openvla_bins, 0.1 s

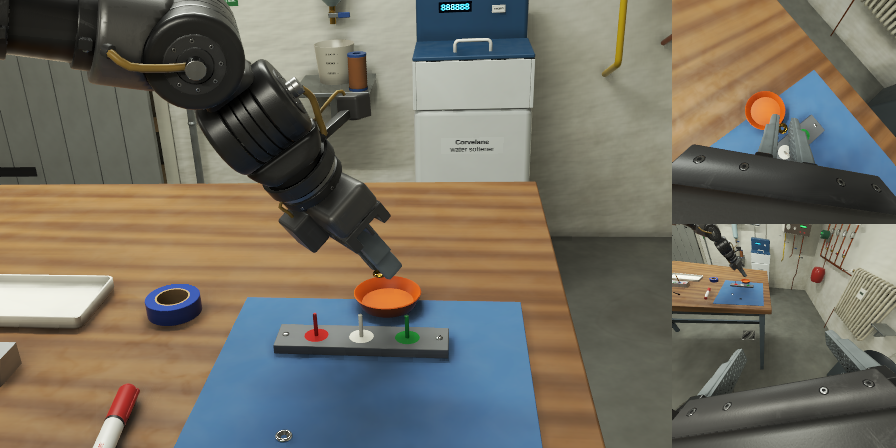R 58 210 -144, 33 -4 94, 90 -29 -33, 110. L 44 36 755, 54 60 60, 53 32 -79, 14. Camera 423, -6 -91 -41

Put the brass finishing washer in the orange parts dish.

128 128 128 128 128 128 255 129 126 135 127 117 123 24
